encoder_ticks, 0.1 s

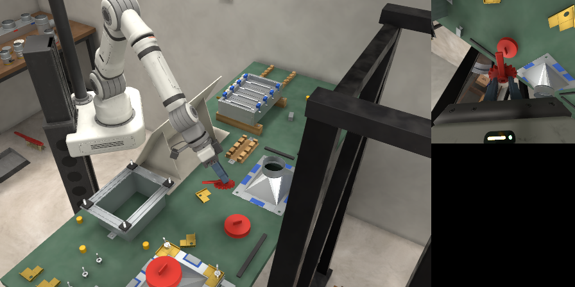R joints 63 27 106 48 18 76, 394 -542 187, 45 -39 -80, 12 92 -38, 22. Torso joints 532. Base. Camera 193 -1392 1051, 15 75 -64, 98 -21 -1
2764,2354,3258,2598,2247,2909,22,532,0,0,2048

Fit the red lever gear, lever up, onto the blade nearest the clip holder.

2761,2350,3266,2606,2243,2903,0,532,0,0,2048
